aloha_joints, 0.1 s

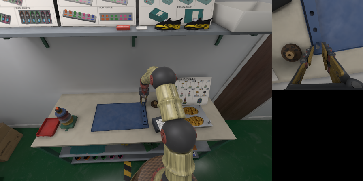R joints 9 34 26 76 0 44 12, 682 -105 95, -1 1 -100, 38 93 0, 27. Torso joints 257. Base. Camera 57 166 950, 67 -21 -72, -30 -95 0
[0.164, 0.596, 0.459, 1.324, 0.009, 0.763, 0.217, 0.21, 0.257, 0.000, 0.000, 0.000]

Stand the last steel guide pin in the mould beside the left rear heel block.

[0.164, 0.603, 0.461, 1.320, 0.009, 0.757, 0.216, 0.21, 0.257, 0.000, 0.000, 0.000]
